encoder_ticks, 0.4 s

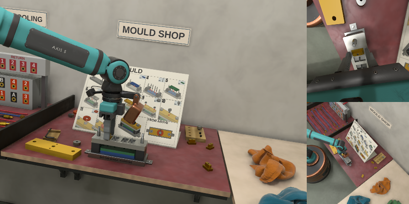R joints 30 -1 109 0 72 40, 555 -288 84, 0 0 -100, 94 33 0, 41. Base. Camera -195 -816 444, 87 43 -24, 47 -88 11
2392,2035,3288,2049,2866,2507,41,0,0,2048

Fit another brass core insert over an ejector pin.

2392,2033,3279,2049,2878,2507,46,0,0,2048
